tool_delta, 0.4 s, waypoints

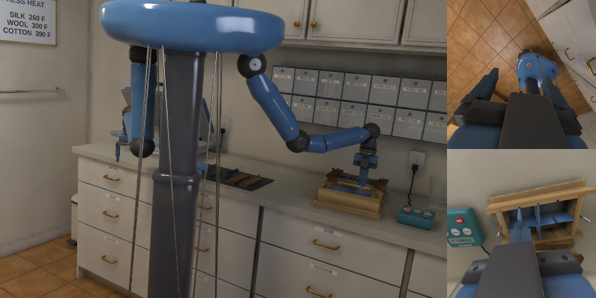R 638 459 1700, 0 100 0, -90 0 44, 3. L -410 499 1912, 0 100 0, 99 0 11, 94. Base. Camera 591, 2 21 98, 100 -9 0

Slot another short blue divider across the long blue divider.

R500500504500500500497 L501500500500500500500 B500501500
